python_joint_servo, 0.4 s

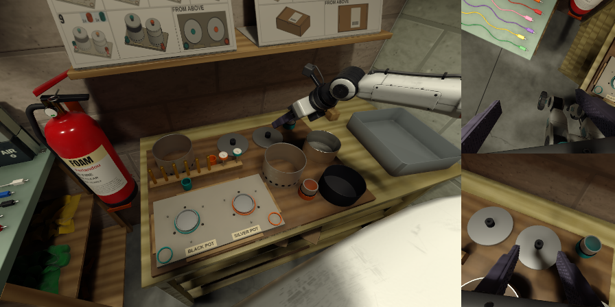R joints 84 80 -96 98 77 -42 17, 560 -450 903, 59 7 -80, 12 -99 0, 64. L joints 146 68 -112 107 -62 113 -115, 350 360 1158, 0 0 -100, 42 -91 0, 128. Torso joints 361. Base. Head -26 47. Camera 142 -35 1330, 61 -30 -73, -44 -90 0
right.servo_j([1.462, 1.397, -1.682, 1.715, 1.338, -0.735, 0.303])
right.gripper.move(0.064)
left.servo_j([2.543, 1.194, -1.953, 1.859, -1.077, 1.974, -2.005])
left.gripper.move(0.128)
torso.move(0.361)
base.move(0.000, 0.000, 0.000)
head.move(-0.455, 0.820)

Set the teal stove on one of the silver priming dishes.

right.servo_j([1.464, 1.209, -1.708, 1.292, 1.433, -0.731, 0.283])
left.servo_j([2.543, 1.193, -1.954, 1.857, -1.076, 1.974, -2.005])
